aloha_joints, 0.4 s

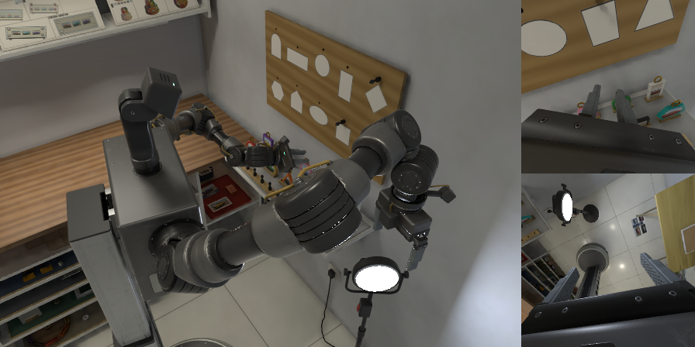R joints -32 147 42 90 -84 45 128, 501 -382 520, 0 0 -100, 0 -100 0, 110. L joints 59 50 -93 118 39 -68 30, 628 286 255, 94 7 -34, -9 -90 -43, 28. Torso joints 886. Base. Camera 30 -828 1209, 27 72 -63, 93 -37 -3
[1.023, 0.875, -1.629, 2.062, 0.687, -1.191, 0.526, 0.25, -0.551, 2.559, 0.730, 1.568, -1.462, 0.793, 2.239, 1.00, 0.886, 0.000, 0.000, 0.000]

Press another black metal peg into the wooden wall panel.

[0.893, 0.910, -1.232, 2.094, -0.324, -1.232, 1.272, 0.25, -0.552, 2.559, 0.730, 1.568, -1.461, 0.792, 2.240, 1.00, 0.886, 0.000, 0.000, 0.000]
